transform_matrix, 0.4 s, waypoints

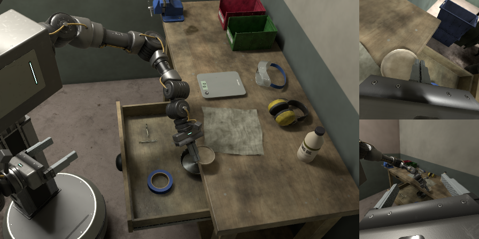R 443 -92 602, 11 99 -7, 94 -8 34, 110. L 644 345 220, 68 -28 -68, -38 -92 0, 2. Camera 980 -393 1406, -32 56 -77, 82 57 6
right matrix: -0.334 0.937 0.106 0.443 0.102 -0.076 0.992 -0.092 0.937 0.342 -0.070 0.602; gripper: 0.110
left matrix: 0.632 -0.381 0.675 0.644 -0.260 -0.925 -0.278 0.345 0.730 0.001 -0.683 0.220; gripper: 0.002

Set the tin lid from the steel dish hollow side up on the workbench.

right matrix: -0.334 0.937 0.105 0.444 0.101 -0.075 0.992 -0.093 0.937 0.342 -0.070 0.603
left matrix: 0.553 -0.583 0.595 0.721 -0.401 -0.812 -0.423 0.354 0.730 -0.004 -0.683 0.201; gripper: 0.000
